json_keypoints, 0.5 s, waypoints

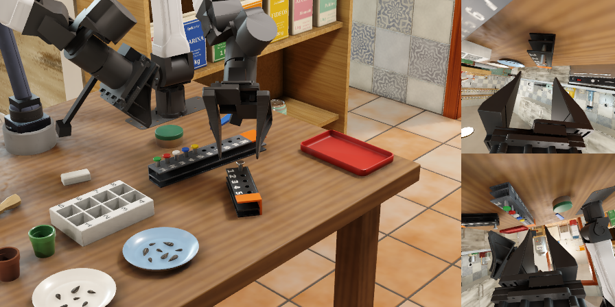R 246 106 922, 5 72 -69, -100 8 0, 26. L 414 190 891, 57 -56 -60, 72 70 2, 61. Camera 1319 -570 1476, -69 57 -45, 64 77 -2
{"right": {"points": [239.8, 20.2, 1005.1, 268.9, 104.5, 921.7, 223.1, 108.0, 921.9]}, "left": {"points": [346.0, 257.9, 963.1, 442.8, 218.6, 891.6, 384.8, 162.1, 889.9]}}

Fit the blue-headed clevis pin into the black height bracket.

{"right": {"points": [239.8, 20.3, 1005.2, 268.9, 104.5, 921.7, 223.1, 108.1, 921.9]}, "left": {"points": [315.6, 239.0, 962.1, 417.4, 235.1, 885.4, 378.0, 158.7, 885.2]}}
